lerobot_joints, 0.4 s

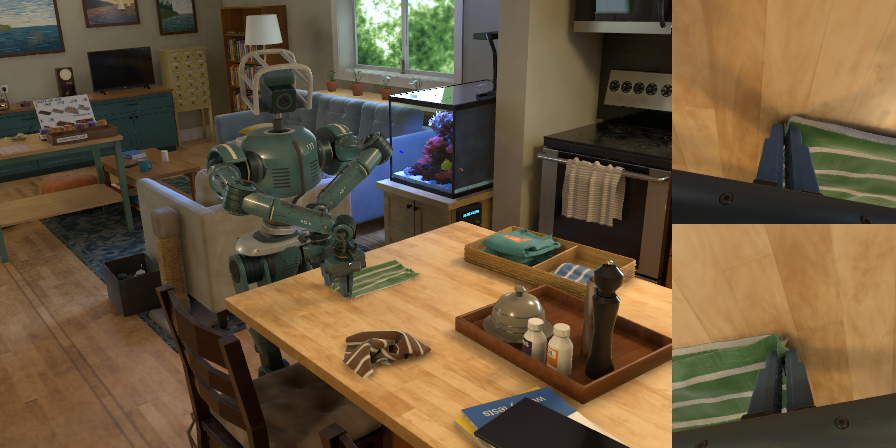R joints 92 22 -110 73 107 -74 -130, 518 -103 15, -13 9 -99, -6 -99 -8, 6. L joints 103 -10 -120 85 94 -62 88, 426 -97 15, 21 3 -98, 8 100 5, 4. Torso joints 458. Base. Camera 1942 -1122 843, -77 54 -33, 59 81 -5
{"right_j1.pos": 92.3, "right_j2.pos": 21.9, "right_j3.pos": -109.8, "right_j4.pos": 73.2, "right_j5.pos": 107.0, "right_j6.pos": -73.8, "right_j7.pos": -129.6, "right_grip.pos": 6, "left_j1.pos": 102.9, "left_j2.pos": -9.8, "left_j3.pos": -119.6, "left_j4.pos": 84.8, "left_j5.pos": 93.9, "left_j6.pos": -62.2, "left_j7.pos": 88.2, "left_grip.pos": 4, "t1.pos": 457.6, "forward.pos": 0.0, "left.pos": 0.0, "turn_left.pos": 0.0}

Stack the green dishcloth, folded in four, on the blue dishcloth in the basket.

{"right_j1.pos": 92.2, "right_j2.pos": 21.3, "right_j3.pos": -109.7, "right_j4.pos": 72.6, "right_j5.pos": 107.2, "right_j6.pos": -74.4, "right_j7.pos": -129.5, "right_grip.pos": 0, "left_j1.pos": 103.1, "left_j2.pos": -9.3, "left_j3.pos": -119.6, "left_j4.pos": 85.4, "left_j5.pos": 93.9, "left_j6.pos": -62.3, "left_j7.pos": 88.2, "left_grip.pos": 0, "t1.pos": 457.4, "forward.pos": 0.1, "left.pos": 0.0, "turn_left.pos": 0.0}
